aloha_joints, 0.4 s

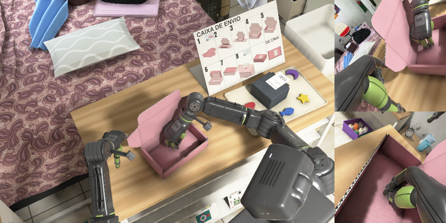R joints 61 22 -54 74 84 -77 -47, 531 -50 16, 0 0 -100, 6 100 0, 0, tips 15 49 122, 23 49 124, 5 49 124, -10 43 56, -22 42 51. L joints 67 34 -41 82 76 -82 -17, 580 165 151, 3 -5 -100, -62 78 -6, 71, tips 15 12 123, 15 -106 124, 6 -43 74, -10 -40 66, -21 -39 59. Torso joints 335. Base. Camera -99 410 1347, 48 -33 -81, -62 -78 -5
[1.167, 0.599, -0.713, 1.432, 1.326, -1.428, -0.298, 0.74, 0.015, 0.012, 0.123, 0.015, -0.106, 0.124, 0.006, -0.043, 0.074, -0.010, -0.040, 0.066, -0.021, -0.039, 0.059, 1.057, 0.392, -0.944, 1.298, 1.462, -1.344, -0.823, 0.00, 0.015, 0.049, 0.122, 0.023, 0.049, 0.124, 0.005, 0.049, 0.124, -0.010, 0.043, 0.056, -0.022, 0.042, 0.051, 0.335, 0.000, 0.000, 0.000]

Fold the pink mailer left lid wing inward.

[1.079, 0.680, -0.684, 1.689, 1.332, -1.430, -0.161, 0.74, 0.015, 0.012, 0.123, 0.015, -0.106, 0.124, 0.006, -0.043, 0.074, -0.010, -0.040, 0.066, -0.021, -0.039, 0.060, 1.042, 0.390, -0.954, 1.282, 1.450, -1.333, -0.838, 0.00, 0.017, 0.063, 0.116, 0.021, 0.043, 0.121, 0.005, 0.043, 0.120, -0.011, 0.043, 0.056, -0.022, 0.042, 0.051, 0.334, 0.000, 0.000, 0.000]
